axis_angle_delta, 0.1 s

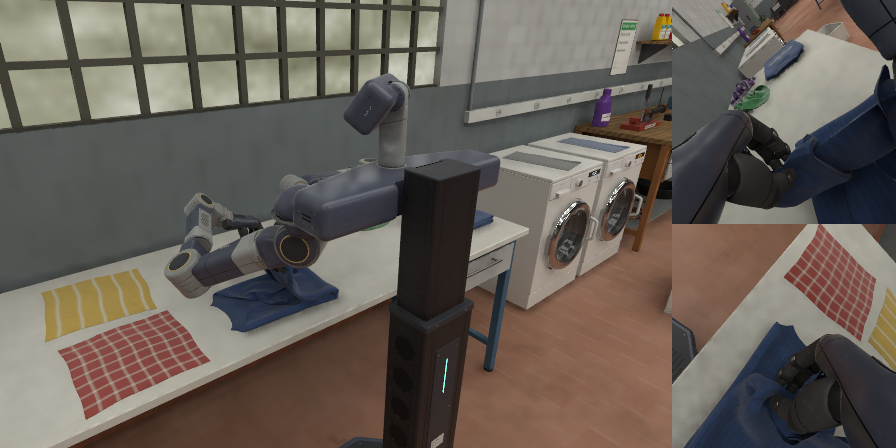R 362 89 957, 0 -28 -96, -1 96 -28, 4, tips 16 40 123, 21 59 126, 4 59 125, -13 54 122, -28 54 110. L 538 90 957, 0 -28 -96, 0 96 -28, 0, tips 16 -44 122, 21 -60 126, 4 -59 125, -13 -54 122, -28 -55 109. Base. Camera -672 709 1611, 72 -57 -40, -62 -79 0

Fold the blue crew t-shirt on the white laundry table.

right position: 0.0 1.7 -1.6; rotation: -1.00 0.01 0.00 1.6; gripper: 0.0; thumb: 0.3 3.1 -1.6; index: -0.1 -2.1 -0.9; middle: 0.1 -1.0 -0.5; ring: 0.1 -0.1 0.0; little: 0.0 0.0 0.0
left position: 0.1 1.8 -1.7; rotation: -1.00 0.01 0.00 1.6; gripper: 0.0; thumb: 0.3 -2.6 -1.4; index: -0.1 2.0 -0.8; middle: 0.1 0.9 -0.5; ring: 0.0 0.0 0.0; little: 0.0 0.0 0.0
base: 0.0 0.0 0.0
